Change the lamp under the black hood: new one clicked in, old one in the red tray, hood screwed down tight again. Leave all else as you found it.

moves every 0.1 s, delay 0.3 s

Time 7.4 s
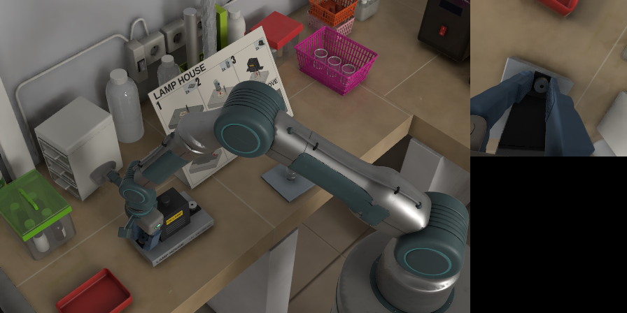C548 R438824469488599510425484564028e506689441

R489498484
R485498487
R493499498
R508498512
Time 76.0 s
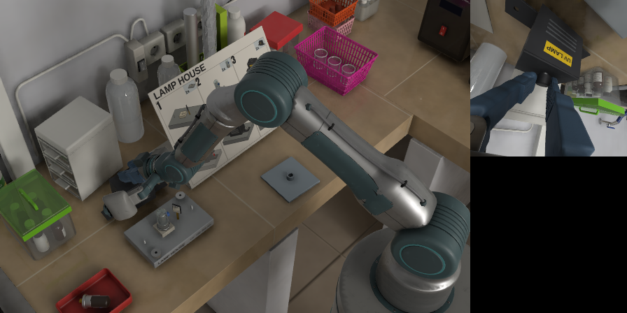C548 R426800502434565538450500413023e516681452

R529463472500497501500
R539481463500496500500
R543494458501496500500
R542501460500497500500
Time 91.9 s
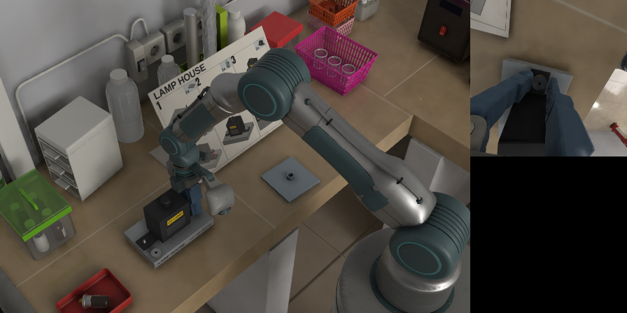C548 R474822490510599489567485427029e518686461

R481499483
R486499483
R500498491
R516498505
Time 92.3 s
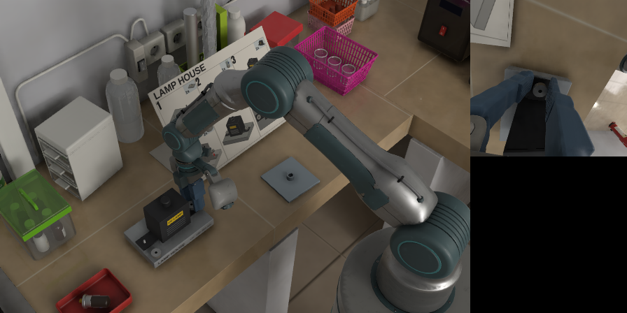C548 R474823491511599488566484427028e519687463

R522498516
R516499516
R502499509
R487499494
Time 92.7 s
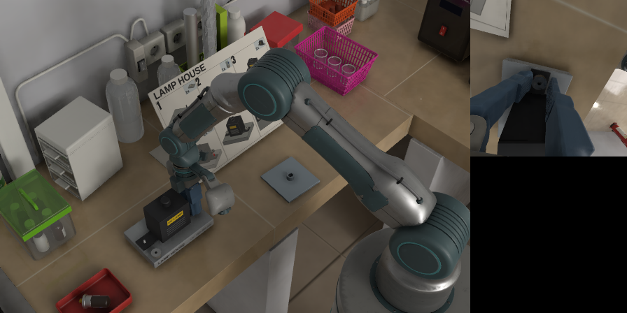C548 R474822490510599489567485427029e518686461

R481499483
R487499483
R500499491
R515499505
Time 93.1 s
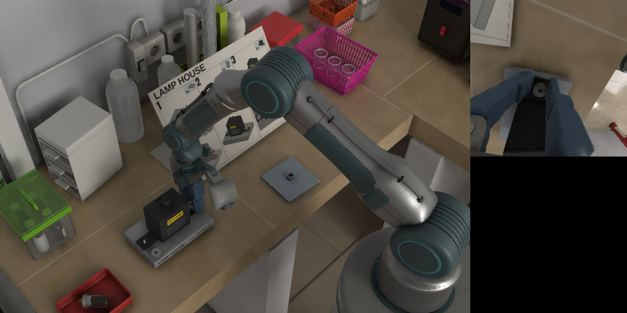C548 R474823491511599488566484427028e519687463

R522498516
R516499516
R503499509
R487499495
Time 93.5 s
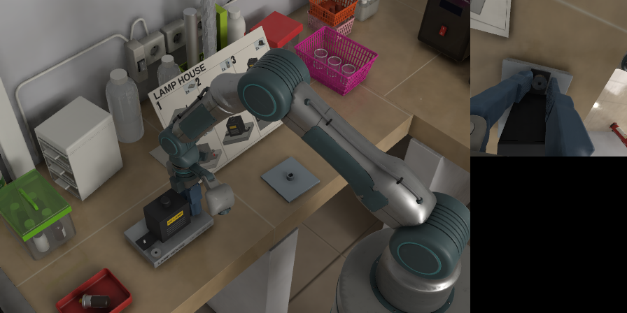C548 R474823490510599489566485427029e518687461

R480499483
R486498483
R500498491
R516498505
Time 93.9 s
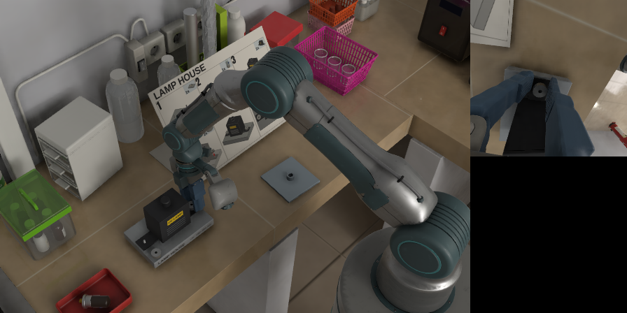C548 R474823491511599488566484427028e519687463

R522498516
R516499516
R503500508
R487499494
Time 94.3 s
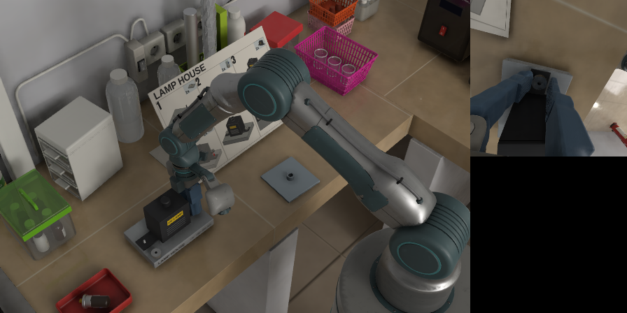C548 R474823490510599489566485427029e518686461

R481499484
R487498487
R500499495
hold
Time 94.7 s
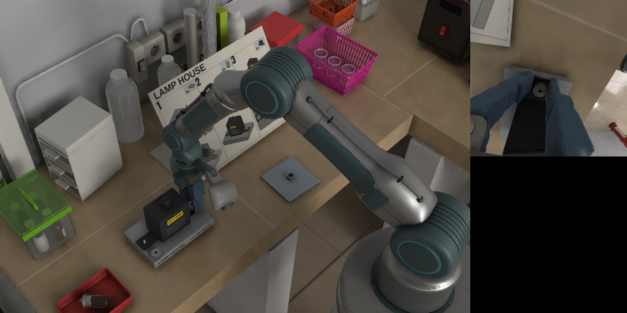C548 R474823491511599488566484427028e519687463

R504498500
hold
hold
hold
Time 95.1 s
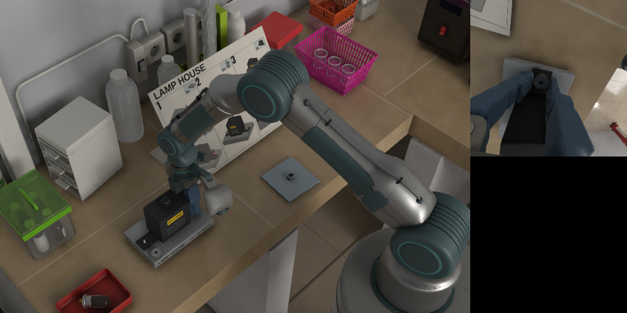C548 R472823489511599489566484427028e517687461

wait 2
R501499497
R502499496
R511499504
R520499514
R516499516
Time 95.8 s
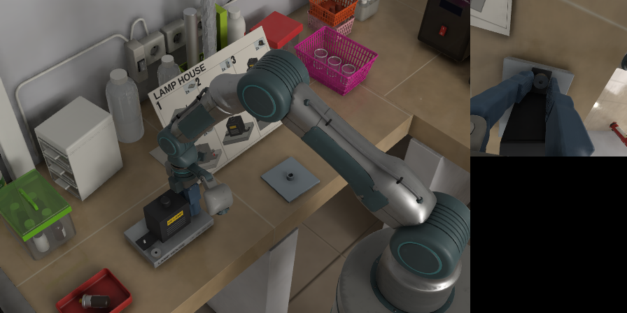C548 R472823489511599488566484427028e517687461

R503499509
R487499495
R481499484
R487499483
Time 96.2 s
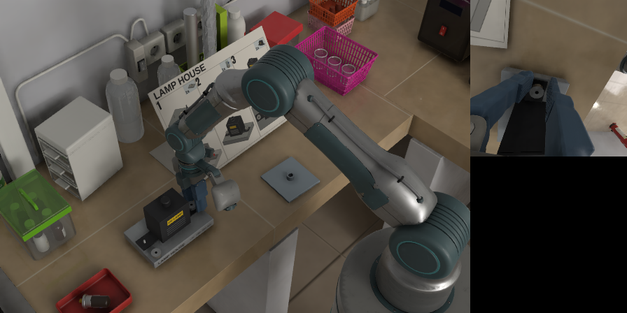C548 R477823493510599488566485427028e520686463

R500499491
R515499505
R522498516
R516498516
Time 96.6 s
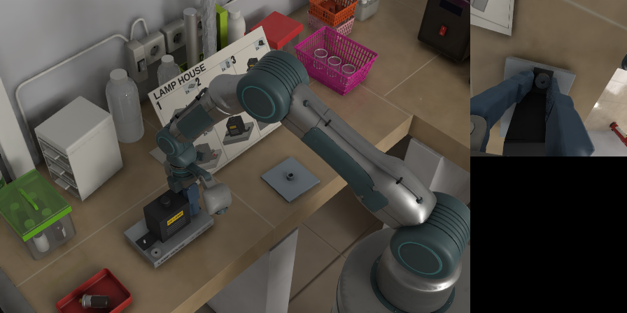C548 R471823489511599489566484427028e517688460

R503498509
R487499495
R481500483
R486499483
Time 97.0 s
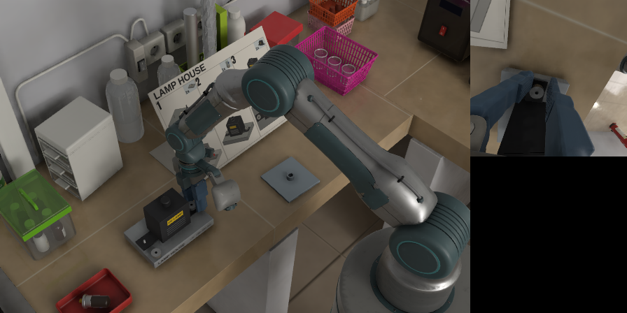C548 R477823493510599488566485427028e520686463

R500499491
R515499505
R522498516
R516498516
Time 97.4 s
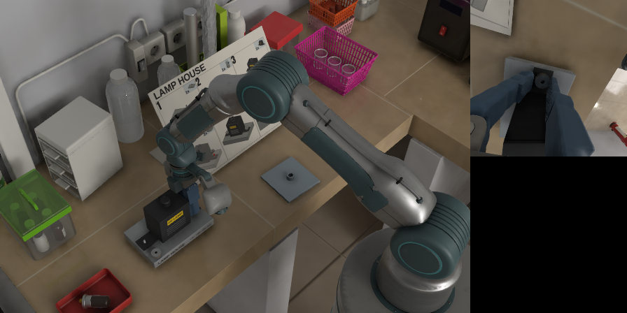C548 R471823489511599489566484427028e517688461

R503499508
R487499494
R481499484500498500500
R489498488500492500500
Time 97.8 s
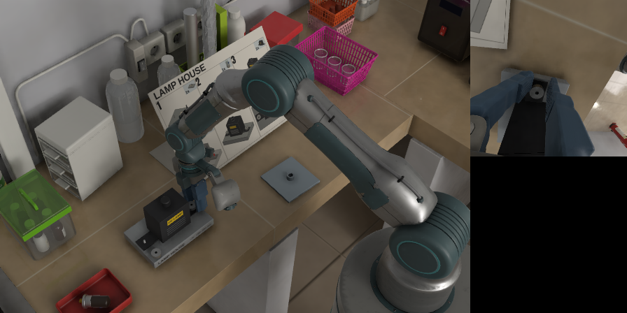C548 R477823493510599488566484427028e520686463

R502499497500486501500
R507500504500482501500
R506499505500482500500
R503499503500489500500
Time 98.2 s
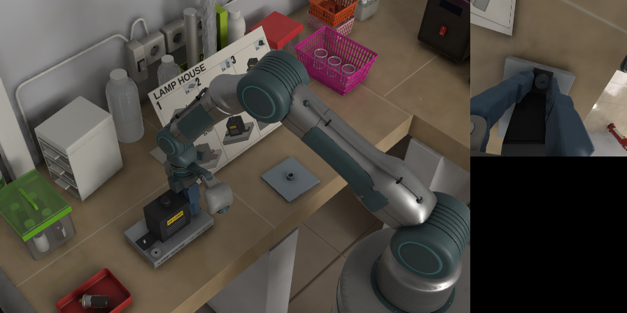C548 R472823489512599489570484430028e517688461

R502499501
hold
R502498500501500500483
hold
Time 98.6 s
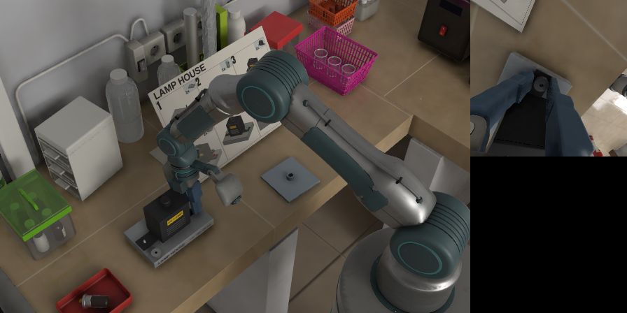C548 R473823491513599491584484448028e517688461

hold
hold
R502499499500501500500
R502500498500508500500
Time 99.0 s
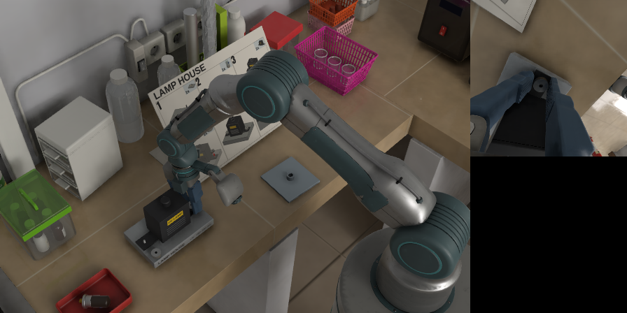C548 R474823491513599492584484448025e517688461

R501500498500516500500
R500501498500520500500
R500501498500520500500
R500501498499520501500
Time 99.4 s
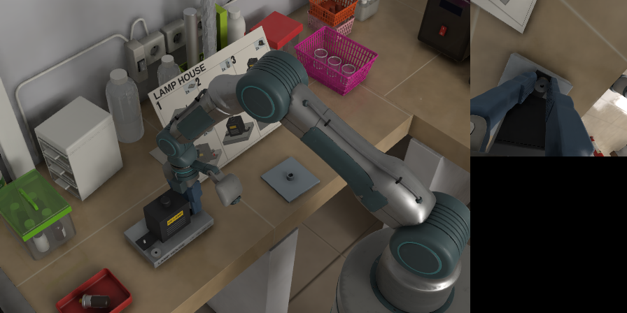C548 R473823491513599492582484445023e517688461

R500501498499521501500
R500501498500522500500
R500501499500520499500
R500500499499513500500
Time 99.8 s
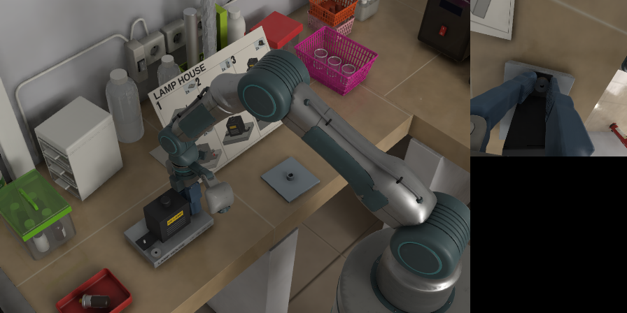C548 R473823490510599488564485425023e518688462

R501500499499506500510
R502500500500502500504
hold
hold
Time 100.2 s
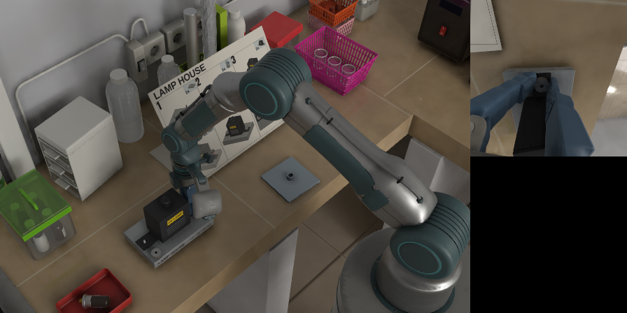C548 R472823490507599486544485411023e518687462

R501499500
hold
R501499500500499500500
R502498499500495500500
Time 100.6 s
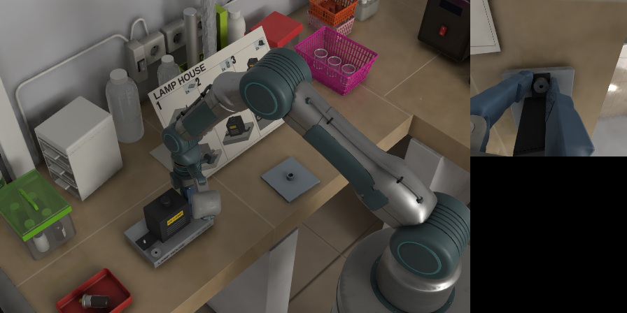C548 R472824490507599486542485411028e518687462

R503496499500492500500
R503496499500493500500
hold
hold
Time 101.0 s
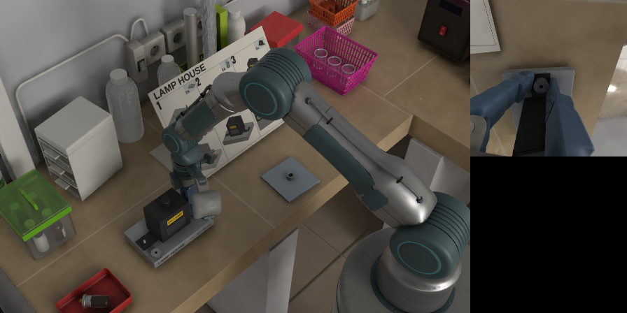C548 R472824490507599486545484412028e518688462

hold
hold
R502499500500492500500
R503499500500484500500
R503499501500480500500
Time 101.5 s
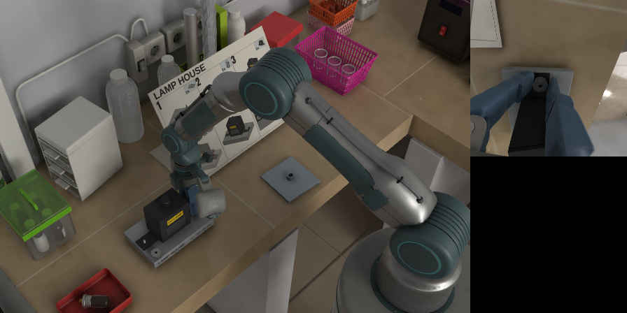C548 R473823490508599487550484415028e518687462

R502499502500482500483
R502499502500489500500
hold
hold
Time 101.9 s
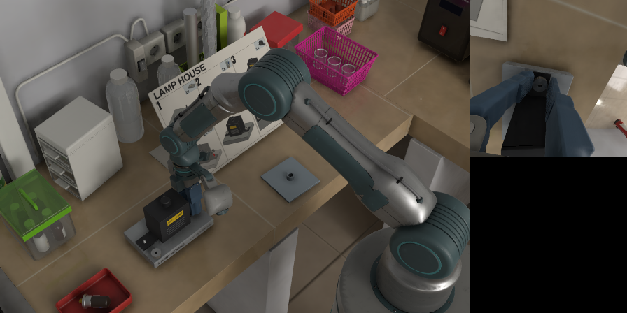C548 R473823490511599488565484426028e518687462

R503499498
hold
R503499498500502500500
R502500498500508500500
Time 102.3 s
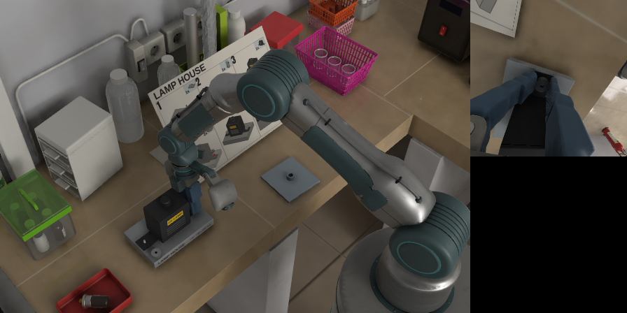C548 R473823491512599489573484433022e517688461

R501500498500514500500
R501501498500518500500
R501501498500519500500
R501501498499519500500
R501501498499517500500
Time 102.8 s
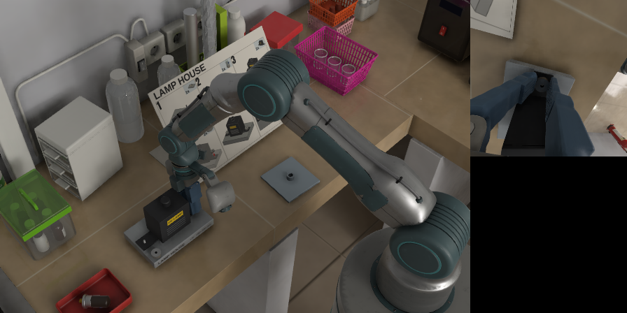C548 R473823490510599489567485427023e518688462

R501501498499511500500
R501501499500505500510
R502501499500502499504
hold
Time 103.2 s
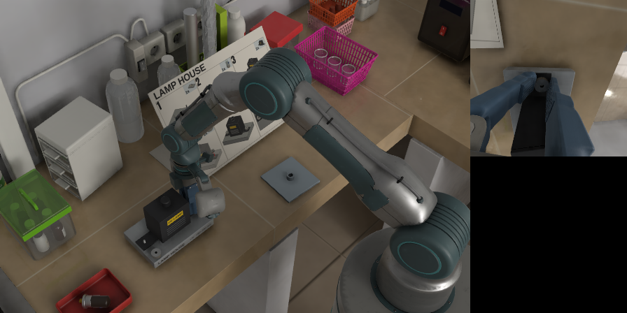C548 R472823490507599487548485413024e518687462

hold
hold
hold
hold
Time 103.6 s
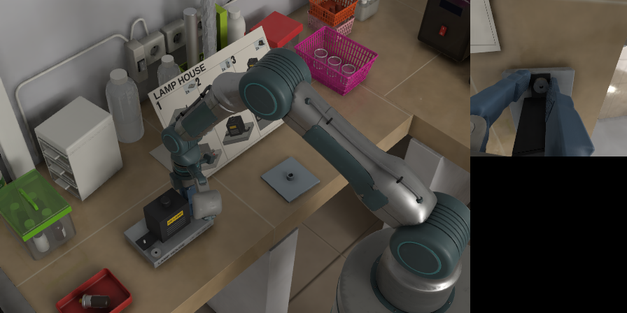C548 R472824490507599486544484412032e518688462

R502497499500496501500
R503496498500492501500
R503496498500493500500
hold
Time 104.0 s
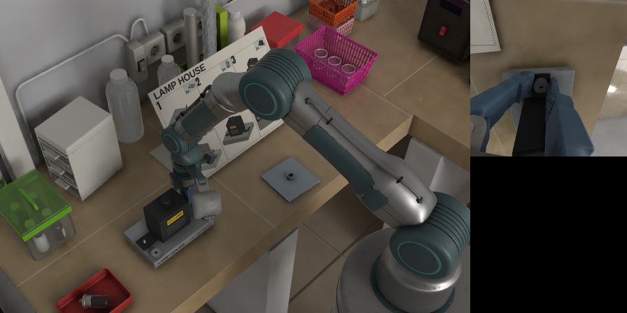C548 R472824490507599486544485412027e518688462

hold
hold
hold
R502499500500493500500
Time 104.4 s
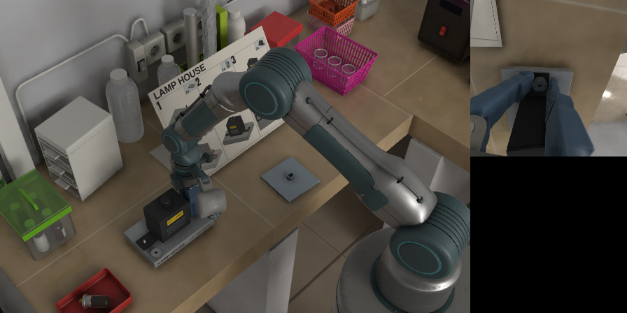C548 R473823489508599487551485415028e518687462

R502499501500485500500
R502499502500481500500
R502499503500482500500
R502499502500489500500
hold
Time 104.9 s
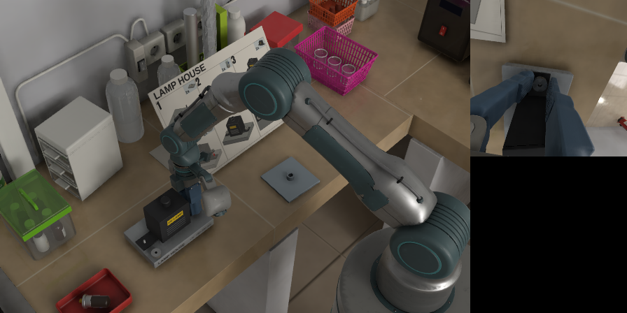C548 R473823490510599488562484423028e518687462

hold
R501499500500500500483
hold
hold
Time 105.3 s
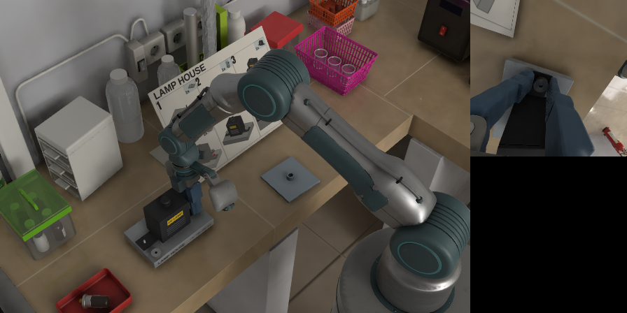C548 R473823490512599489572484433028e517688461

hold
R502499498500502500500
R502499498500508500500
R501500498500514500500
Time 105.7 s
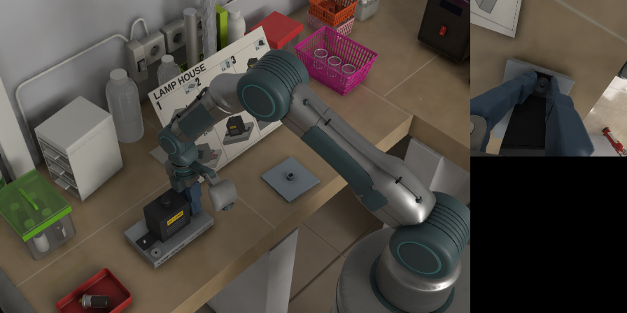C548 R473823491512599489573484433022e517688462

R501500498500517500500
R501500498500519500500
R500501498499519500500
R501501499499517500500
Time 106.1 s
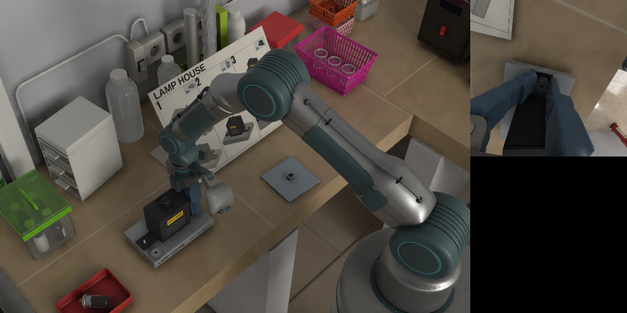C548 R472823490510599488564485425023e517688462

R501501499499511500500
R501501499500505500510
R502501499500502500504
hold
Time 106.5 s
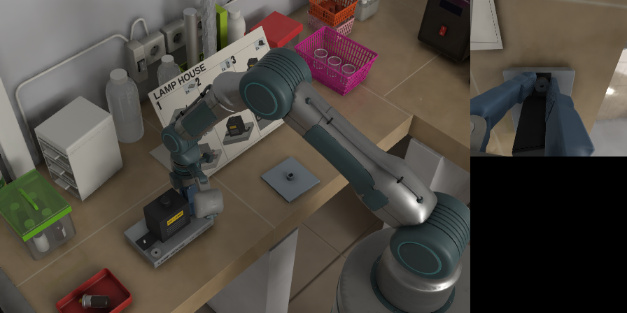C548 R472823490507599486545485412024e518687462

R501500500
R501499500500500500500
R502498499500496500500
R503496499500492500500
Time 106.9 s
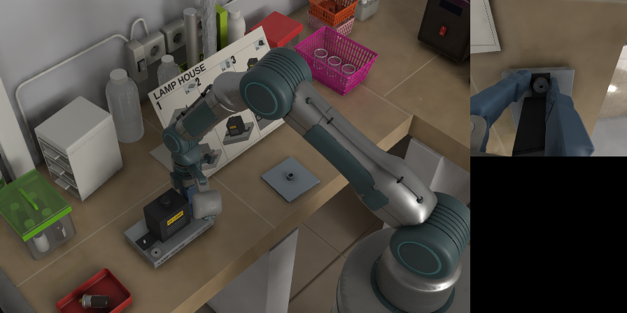C548 R472824490507599486543485411028e518687462

R503496499500493500500
hold
hold
hold
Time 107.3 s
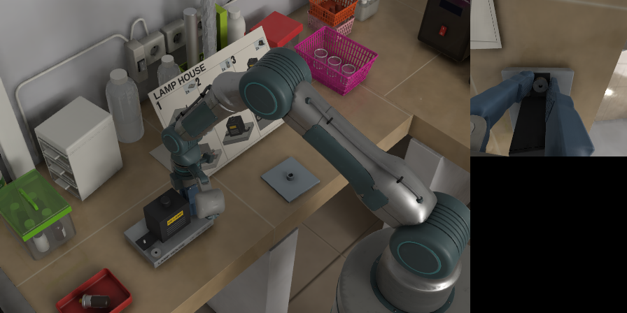C548 R473823490508599487550485415028e518687462

hold
R501488499
R501476499
R501457499
R500444498500503500507
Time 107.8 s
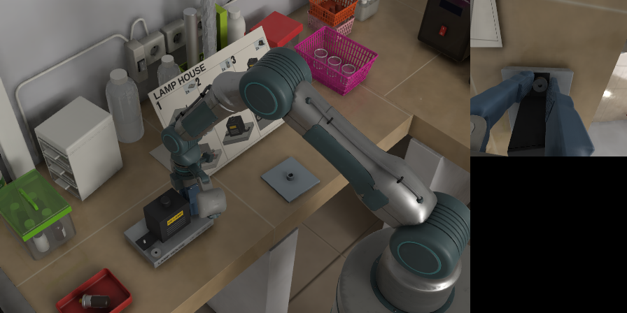C548 R473823489508599487551484415028e518687462

R495440494504517501500
R491448489508532501500
R486465483508541501500
R484481479506544501500
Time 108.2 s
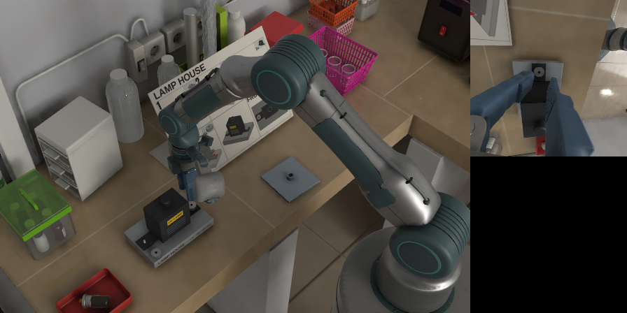C548 R472804489507599487547486413028e524677458

R483492480505545502500
R485495481505545503500
R486496480504545504500
R485497479502545505500
